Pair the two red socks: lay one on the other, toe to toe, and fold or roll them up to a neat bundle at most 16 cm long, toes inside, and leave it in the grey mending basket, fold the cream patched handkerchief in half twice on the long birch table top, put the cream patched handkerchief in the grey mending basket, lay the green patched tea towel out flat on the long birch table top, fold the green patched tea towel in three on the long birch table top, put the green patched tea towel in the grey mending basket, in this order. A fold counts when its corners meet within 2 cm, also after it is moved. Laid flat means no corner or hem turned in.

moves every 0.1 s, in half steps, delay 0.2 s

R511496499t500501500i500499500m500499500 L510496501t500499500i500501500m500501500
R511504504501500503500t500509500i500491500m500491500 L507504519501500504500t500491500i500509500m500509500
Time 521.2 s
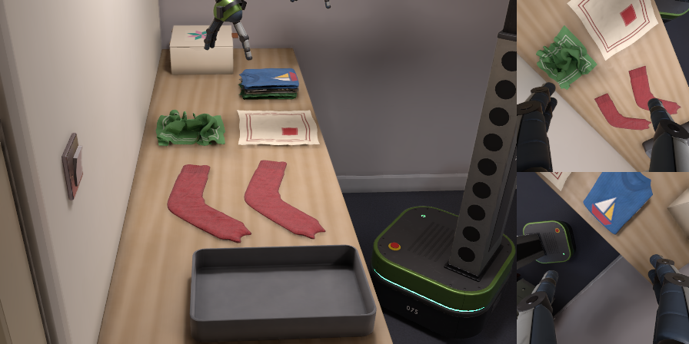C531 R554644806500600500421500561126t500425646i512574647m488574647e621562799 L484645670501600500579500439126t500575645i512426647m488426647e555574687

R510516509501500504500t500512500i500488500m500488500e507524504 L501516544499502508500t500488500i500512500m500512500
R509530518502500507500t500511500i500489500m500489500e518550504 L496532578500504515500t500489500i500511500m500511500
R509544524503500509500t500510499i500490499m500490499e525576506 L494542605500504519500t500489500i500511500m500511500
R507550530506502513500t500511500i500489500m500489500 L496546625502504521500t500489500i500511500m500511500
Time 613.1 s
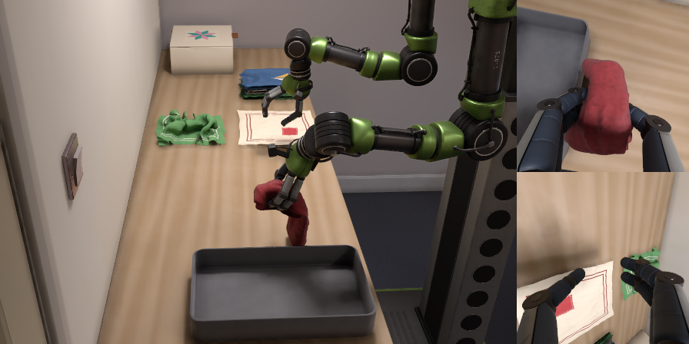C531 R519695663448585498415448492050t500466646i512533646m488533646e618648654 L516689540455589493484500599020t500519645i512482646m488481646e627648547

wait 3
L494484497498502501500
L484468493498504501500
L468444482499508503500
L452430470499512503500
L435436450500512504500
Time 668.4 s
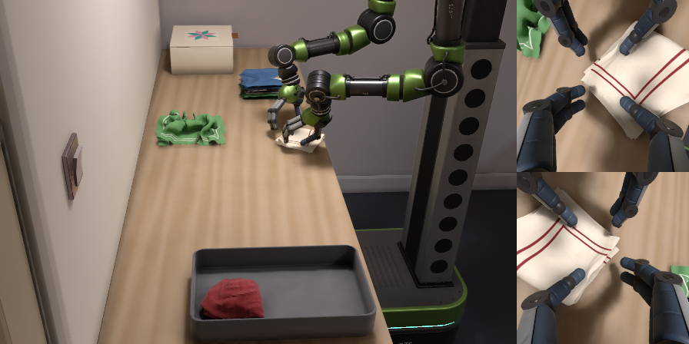C531 R528719691480582447416458467050t500466645i512533647m488532647e604648743 L537719672449582525584543533048t500533645i512467647m488467646e631648633

R533502477500458500500 L567502500502460499500
R527500480500468500500 L554500501500468500500
R520496486500478500500 L538494501500478500500t500507501
R512482493 L523480500
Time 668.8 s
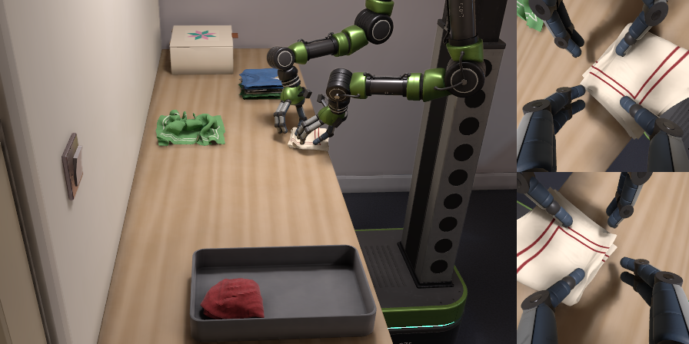C531 R533719687494582443426458447051t500465645i512533647m488532647e602648742 L548719672444582512574542553049t500534645i512467647m488467646e644645627

R508466498t500492501i500505500m500505500 L513466502t500510500i500496500m500496500
R514456504498504504500t500493500i500506500m500507500 L508456502499504503500t500506499i500494500m500494500
R523456508495512507500t500498500m500506500 L511458503497512506500t500501499m500494500
R540470514494522513500t500502499 L519470505495524512500t500497500
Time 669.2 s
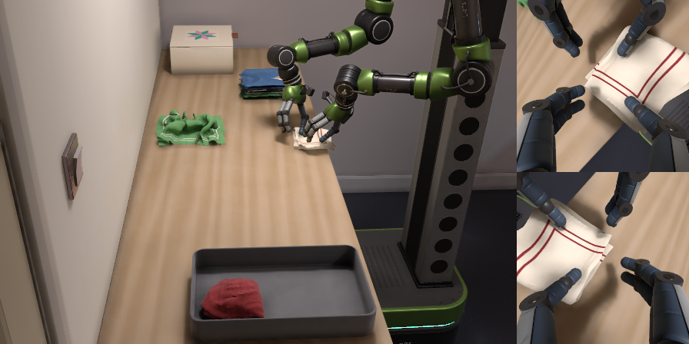C531 R535715686497582443430458442059t500459646i512535647m488534647e602648741 L552716672443582508570542558059t500542646i512466647m488466646e648644624

R555482519494532517500 L525482507494532517500t500497500
R564492523491538521500 L527492507491538521500
R565494525491540521500 L529496506491540521500
R565496525490540522500 L527496507491542521500
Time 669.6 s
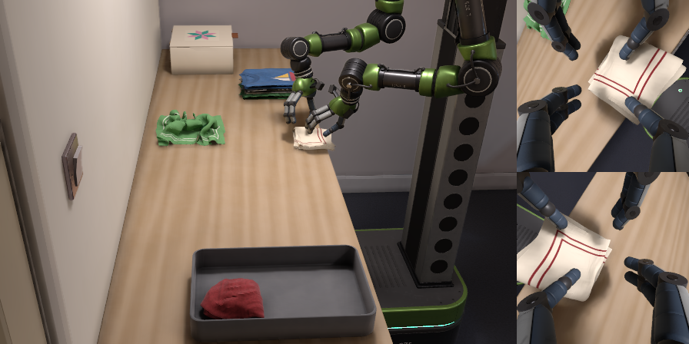C531 R541711688483580442426451453062t500459645i512538647m488539647e613649746 L554711673439578514574549546062t500541646i512462647m488461646e651642621

R565498525490540522500 L527498507491542521500
R567498524490542522500 L525498507491540524500
R564500523490540522500 L527500507491540524500
R565508520491536524500 L532508507492536526500
